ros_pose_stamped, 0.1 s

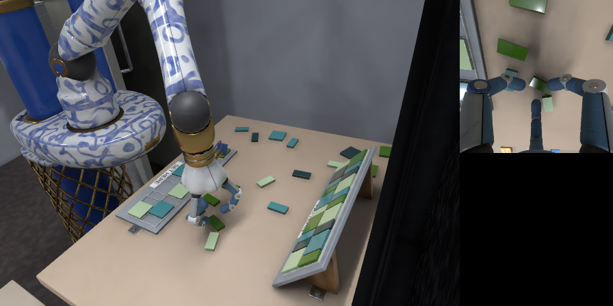R 507 -84 24, 0 1 -100, 93 -38 0, 38, tips 0 -27 133, 23 14 133, -23 13 133. Base. Camera 865 -470 523, -50 67 -55, 84 53 -12
pose: {position: {x: 0.5073, y: -0.0844, z: 0.0238}, orientation: {x: -0.830, y: -0.558, z: -0.002, w: 0.002}}
gripper: {position: 0.0380}
thumb: {thumb_x: 0.0000, thumb_y: -0.0273, thumb_z: 0.1327}
index: {index_x: 0.0232, index_y: 0.0135, index_z: 0.1327}
middle: {middle_x: -0.0233, middle_y: 0.0133, middle_z: 0.1330}
base: {forward: 0.0000, left: 0.0000, turn_left: 0.000}

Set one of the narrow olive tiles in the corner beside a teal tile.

pose: {position: {x: 0.5074, y: -0.0851, z: 0.0127}, orientation: {x: -0.832, y: -0.555, z: -0.002, w: 0.003}}
thumb: {thumb_x: 0.0000, thumb_y: -0.0265, thumb_z: 0.1327}
index: {index_x: 0.0234, index_y: 0.0134, index_z: 0.1333}
middle: {middle_x: -0.0235, middle_y: 0.0133, middle_z: 0.1329}
base: {forward: 0.0001, left: -0.0001, turn_left: 0.000}
